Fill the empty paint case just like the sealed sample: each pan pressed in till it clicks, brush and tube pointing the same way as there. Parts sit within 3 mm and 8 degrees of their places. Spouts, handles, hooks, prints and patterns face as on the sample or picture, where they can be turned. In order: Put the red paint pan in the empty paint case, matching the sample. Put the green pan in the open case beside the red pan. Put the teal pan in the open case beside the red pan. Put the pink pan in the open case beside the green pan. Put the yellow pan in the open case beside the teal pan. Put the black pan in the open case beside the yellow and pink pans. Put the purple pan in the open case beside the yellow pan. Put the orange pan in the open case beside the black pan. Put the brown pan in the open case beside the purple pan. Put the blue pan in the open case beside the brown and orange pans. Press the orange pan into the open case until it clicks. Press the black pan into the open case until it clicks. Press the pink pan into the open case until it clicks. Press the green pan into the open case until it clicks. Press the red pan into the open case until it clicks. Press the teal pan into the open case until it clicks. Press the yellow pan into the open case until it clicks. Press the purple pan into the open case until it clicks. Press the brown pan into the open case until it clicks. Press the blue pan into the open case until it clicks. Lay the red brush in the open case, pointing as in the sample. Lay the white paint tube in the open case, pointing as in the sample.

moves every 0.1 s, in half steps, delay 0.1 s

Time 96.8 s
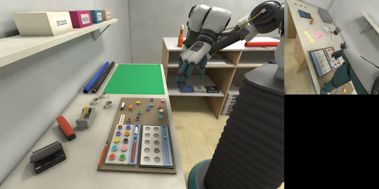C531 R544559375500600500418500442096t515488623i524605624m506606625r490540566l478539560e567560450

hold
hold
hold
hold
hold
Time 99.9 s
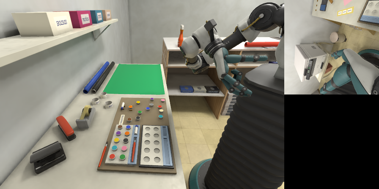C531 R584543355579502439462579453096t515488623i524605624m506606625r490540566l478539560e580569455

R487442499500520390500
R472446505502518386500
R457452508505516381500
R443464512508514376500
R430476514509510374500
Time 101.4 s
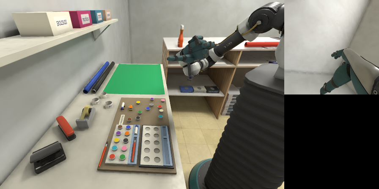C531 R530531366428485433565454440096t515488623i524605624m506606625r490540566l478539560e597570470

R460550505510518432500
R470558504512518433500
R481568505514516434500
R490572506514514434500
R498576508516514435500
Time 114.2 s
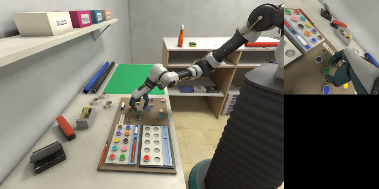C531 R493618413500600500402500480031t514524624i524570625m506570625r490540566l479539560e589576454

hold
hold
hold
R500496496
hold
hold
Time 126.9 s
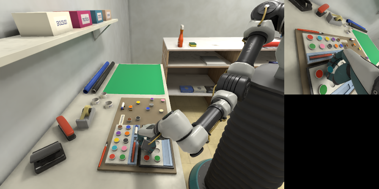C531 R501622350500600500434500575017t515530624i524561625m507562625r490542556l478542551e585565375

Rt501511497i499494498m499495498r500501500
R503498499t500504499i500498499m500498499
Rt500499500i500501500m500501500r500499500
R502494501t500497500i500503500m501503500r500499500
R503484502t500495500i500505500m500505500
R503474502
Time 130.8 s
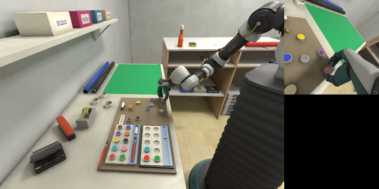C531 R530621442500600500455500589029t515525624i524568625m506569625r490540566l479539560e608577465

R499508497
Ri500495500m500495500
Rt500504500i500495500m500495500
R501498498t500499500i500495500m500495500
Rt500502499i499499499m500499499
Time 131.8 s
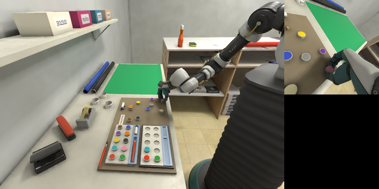C531 R530623442500600500455500589017t515531624i524562625m506563625r490540563l479539557e609578464

R470452423
R456470386r500500497
R449484366m499493497r500500497l500500498
R451494362
R456498363
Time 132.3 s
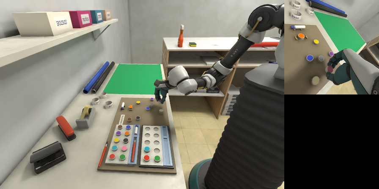C531 R522614423500600499455500589017t515530624i524562625m507563625r491540559l480539554e602587438

R462498364r499501498l500501498
R469498363
R477496361
R485496359
R493496358r500502499l500501499
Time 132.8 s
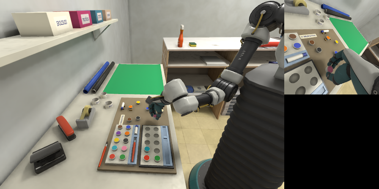C531 R512614385500600500455500589017t515530624i524562625m506562625r490540557l479540552e594581394

R499498359
R500500369
R502506386500500500500
R502514419
R502524455
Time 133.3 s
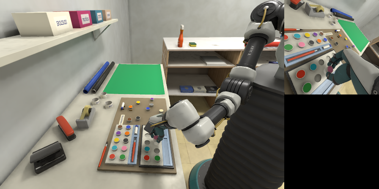C531 R511615353500600501455500589017t515530624i524562625m506562625r490542556l478541551e589567374

R503522483
hold
R503500499
hold
hold
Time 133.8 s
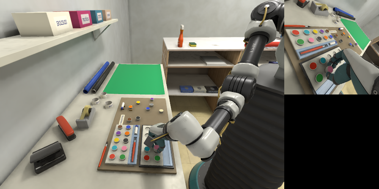C531 R511619349500600500455500589017t515530624i524562625m506562625r490542556l478541551e588565372

hold
hold
R503496502
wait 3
R504504500
R504512500
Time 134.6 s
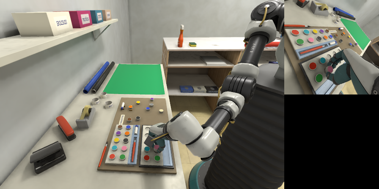C531 R511619350500600500455500589017t515530624i524562625m506562625r490542556l478541551e588566373

R504514500
R502508501
hold
hold
R503498499
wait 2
R503500499t500507498i499497499m500497499
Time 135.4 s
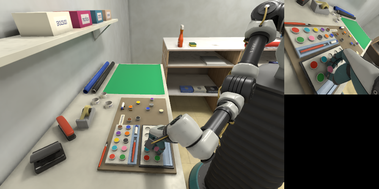C531 R511622350500600500455500589017t515530624i524562625m506562625r490542556l478541551e588566373

Rt500499500i500499500m500499500
Rt500498500i500502500m500502500
R503496499t500496500i500505500m500504500
R504488500m500504500
R503476502t501500500i500501500m500501500
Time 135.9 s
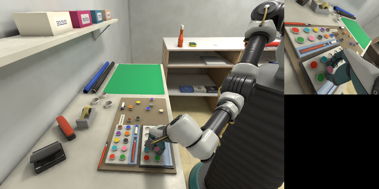C531 R511622350500600500455500589023t515527624i524565625m506565625r490542556l478541551e588566373

R501462510t500497500i500504500m500504500r500500503l500500503
R497456526500498500500r500499504l500499503
R487466564500496500500r500498507l501498506
R477480602500494500500m500502500l500499504
R472492624500494500500r500500504l500500503
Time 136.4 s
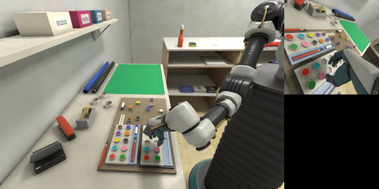C531 R509614358500600500454500589031t514524624i524570625m506570625r490541561l479540555e589569376

R471494628500494500500r500500502l500500502
R473496625502492501500r500500502
R473496625502492501500r500500502l500500502
R474496623502494501500r500500502
R472496627500494500500l501500501
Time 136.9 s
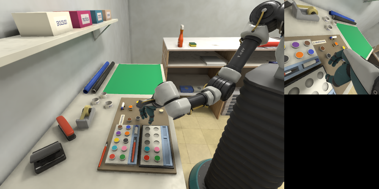C531 R502614389500600500448500586031t514524624i524570625m506570625r490540565l478540559e588579398

R472496627500494500500
R472496627500494500500
R474494623502494501500
R474496623502492501500
R476500608
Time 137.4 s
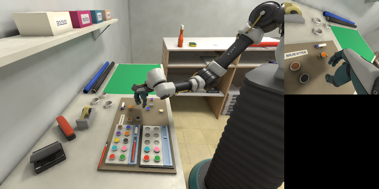C531 R494614424500600500443500582031t514524624i524570625m506570625r490540566l479540559e583579431

R481506590499496502500
R489516556499496502500
R496520528
R501514507
hold
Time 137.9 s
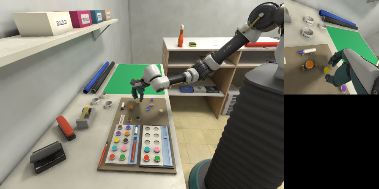C531 R491618437500600500441500580031t514524624i524570625m506570625r490540566l479540559e583577443

hold
hold
R501510498
R502520497
R502522497
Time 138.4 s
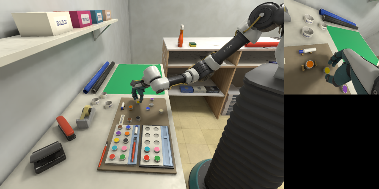C531 R491620437500600500441500581031t514524624i524570625m506570625r490540566l479540559e583577443

R501514498t501504500i500496500m500495500
R501508498
Ri500496500m500495500
Rt500503500i500496500m500495500
R503498499i500496500m500495500
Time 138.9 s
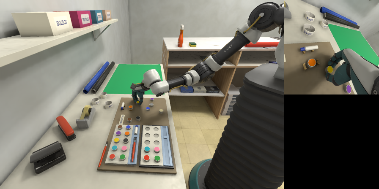C531 R490623437500600500441500581023t515527624i524566625m506565625r490540566l479540559e584578441

Rt500503500i500496500m500495500
Rt500498500i500495500m501500500
Rt500501500i500499500m500499499
R503498499501500498500t500507498i499498499m500496498r500500498l500500499
R503494499t501509498r500500497l500500497
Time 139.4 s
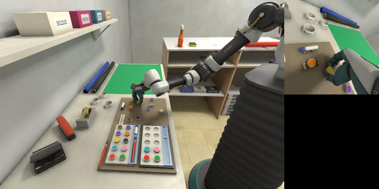C531 R491623437500600500441500581019t515528624i524562625m506562625r490540566l479540559e584578441

R503474495t501510498i499497499
R503454486m500496499r500500497
R509448448i499496499m500495498r500500497l501500498
R514456405t500508498l501501498
R520472371t500509498i499495499m500494498r500500497l500501498
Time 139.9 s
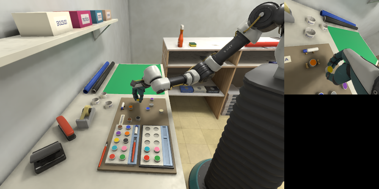C531 R492616431500600500441500581018t515530624i523562625m506562625r490540562l479540556e583577440

R521486365t500508498r500500497l500500498
R522496363
R520498367t500509497r500501497l500501498
R520498367
R523498366
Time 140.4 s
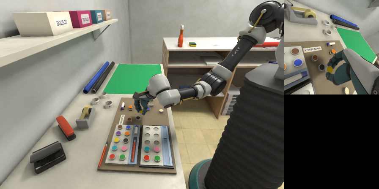C531 R497614394500600500441500581018t515529624i523562625m507561625r490541557l479541552e585580405

R523498366r499501499l500501499
R522498368
R518502382
R516510406t501510498r500501499
R513520441t501511498i500495498
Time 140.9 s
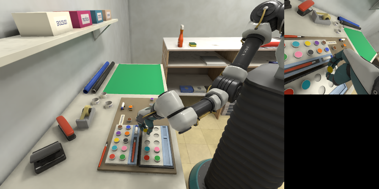C531 R501615366500600501441500581018t515529624i523562625m507561625r490542557l478542551e586573386

R507524472r500501499
R504516493
Rt500509498i499497499m499495498
hold
hold
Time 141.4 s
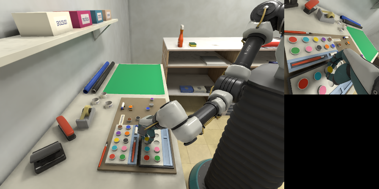C531 R501619361500600500441500581017t515529624i524562625m506562625r490543556l478542551e586570381

R503504499
R503510499
R503512502
R502506501
hold
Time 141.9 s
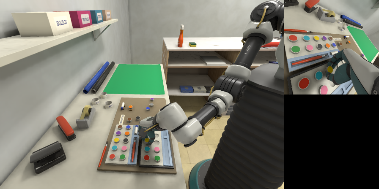C531 R502621361500600500441500581017t515529624i524562625m506562625r490543556l478542551e586571381

R503498499
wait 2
R503498499t500504499i500498499m500498499
Rt500499500i500499500m500499500
Rt500498500i500502500m500502500
R503494499t500496500i500504500m500504500
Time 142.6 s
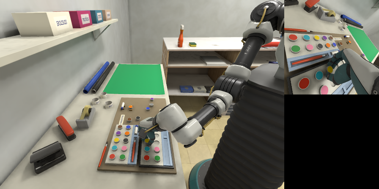C531 R502622361500600500441500581019t515528624i524562625m506562626r490543556l478542551e586570381

R503486499t500496500i500505500m500505500
R502474501t500499500i500501500m500501500r500500501
R500462512499498502500t500498500i500504500m500505500r500497503l500500503
R494458531r500498506l501498505
R483468571500496500500r500499504l501497504
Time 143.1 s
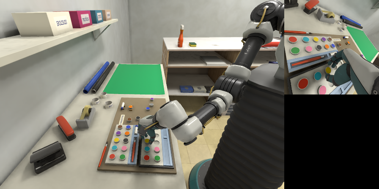C531 R501618361500600500440500580026t515525624i524566625m506566625r490542557l478542552e586571382

R472482606500494500500i500502500r500500503l501498504
R466492630500492500500r500500502l500498503
R465496632500492500500
R471500617502492501500r500500502l500500502
R478506596502494501500r500500502
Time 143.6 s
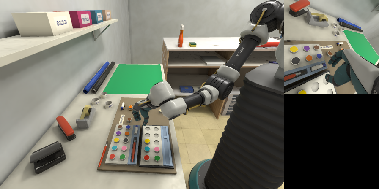C531 R494614386500600499436501577031t515524624i524570625m506570625r490540563l479539558e584577399

R488514558r500500502
R493520528500498500500r500500502
R500514509
hold
R503498499
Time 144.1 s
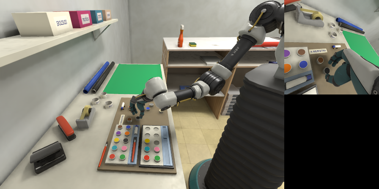C531 R491618400500600500434500575032t515524624i524570625m506570625r490540565l479539559e582579411

hold
hold
R504508497
R505520498
R505522498
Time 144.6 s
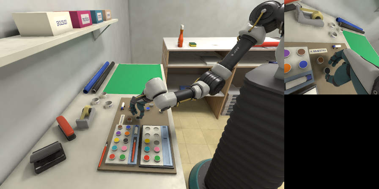C531 R491619400500600500434500575032t515524624i524570625m506570625r490540566l479539559e582579411

R503516499t500505500i500496500m500495500
R503506499
R503502499i500496500m500495500
Rt500504500i500496500m500495500
Rt500504500i500496500m500495500
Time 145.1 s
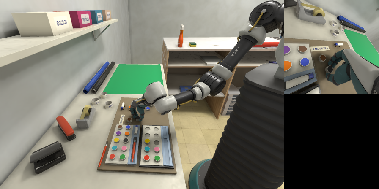C531 R491623400500600500434500575022t515528624i524566625m506565626r490540566l479539559e583580411

Ri500496500m500495500
Rt500499500i500496500m500500499
Rt501505498i499499499m500497498
R503486499t501511497i499497499m500495498r500500498l500500498
R505466496500504500500t501514496i499497499m500494498r500500497l501500497
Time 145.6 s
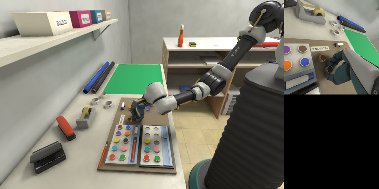C531 R491623400500600500434500575019t515528625i524563625m506563625r490540566l479539559e583580411

R514450476500506500500t501510497m500495498
R533448441500508500500t500509498r500500497l501501497
R549462408500510500500t500508498r500500497
R558480393502512501500t500509498i499495499m500494498l500500498
R560492389502512501500t500511497i499494498r500500497l500500498
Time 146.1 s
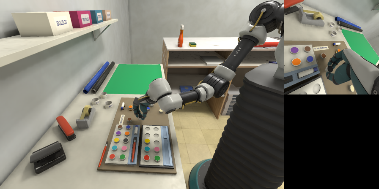C531 R497614387500600500439500579017t515531624i524564625m506562625r490540561l479540555e587579398

R560498389500512500500t500512497m500494498l500500498
R555502398498510499500r500501497l500501498
R547508412500510500500l500501498
R535516437500508500500
R520522465r500501499l500501499
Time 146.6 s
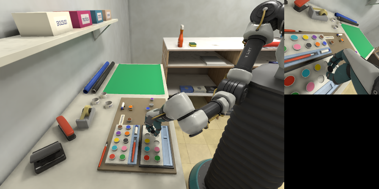C531 R509615364500600500446500584017t515531624i523563625m506562625r490541558l479541552e593575383

R509520489498502499500
R505510498
Rr499501499
hold
hold
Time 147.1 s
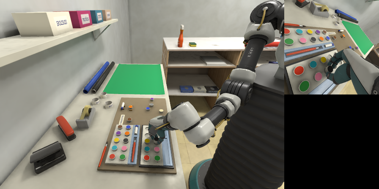C531 R512619360500600500448500585017t515531624i523563625m506562625r490542556l478542551e594574381

hold
R503504499
R503510499
R503512499
R503508499502500501500
R503504499
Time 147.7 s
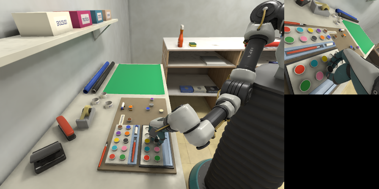C531 R512621360500600500448500585017t515531624i523563625m506562625r490542556l478542551e594575381

hold
hold
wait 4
R503500499t500506499i500497500m500497499
Rt500499500i500499500m500499500
Rt500498500i500502500m500502500
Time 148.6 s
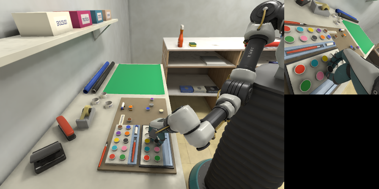C531 R512622360500600500448500585017t515531624i524563625m506563625r490542556l478542551e594574381

R503498499t500496500i500504500m500504500
R503488499t500496500i500505500m500505500
R503476502
R504464509i500501500m500503500r500499502l500499501
R504460525t500499500r500499504l501497503
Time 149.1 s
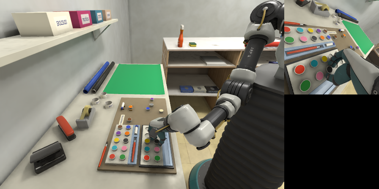C531 R512620360500600500448500585027t515526624i524568625m506567626r490542556l478542551e594574380

R501466563500498500500l501498505
R501478599r500499506l500499503
R502490623500496500500l500500502
R503496626500496500500r500499505l500500502
R504496624500496500500r500500502
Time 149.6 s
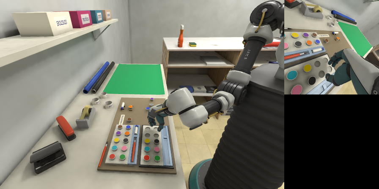C531 R512614377500600500446500584028t515526624i524568625m506569626r490540563l478539556e596581392

R504496624r500500502l501500502
R504496624502496501500l501500502
R502496623
R502496623l500500502
R501496625500498500500l500500501
